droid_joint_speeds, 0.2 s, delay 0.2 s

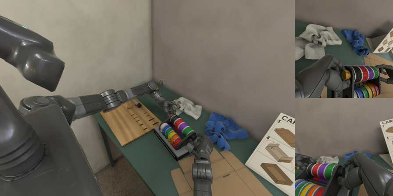R joints 25 17 -43 85 13 -17 68, 558 26 100, 31 78 -54, 93 -13 34, 14, tips 15 26 124, 15 67 125, 7 43 71, -10 40 63, -21 39 57. L joints 57 25 -36 30 95 -76 9, 588 218 97, -37 -82 -43, -86 13 49, 16, tips 15 -24 124, 16 -66 125, 6 -43 73, -10 -40 65, -21 -39 59. Torso joints 379. Base. Camera 71 -235 741, 48 64 -60, 79 -61 -3

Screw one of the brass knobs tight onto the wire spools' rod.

[0.32, 0.13, -0.20, 0.02, 0.67, -0.54, 0.18, 1.00, 0.000, 0.000, 0.000, 0.002, -0.005, -0.002, 0.000, 0.000, -0.009, 0.001, -0.001, -0.012, -0.003, 0.000, -0.008, -0.54, 0.20, 0.37, 0.76, 0.20, 0.49, -0.47, 1.00, 0.000, -0.005, -0.003, 0.001, 0.008, 0.002, 0.000, -0.001, -0.011, 0.000, 0.000, -0.006, 0.000, 0.000, 0.000, 0.000, 0.000, 0.000, 0.00]
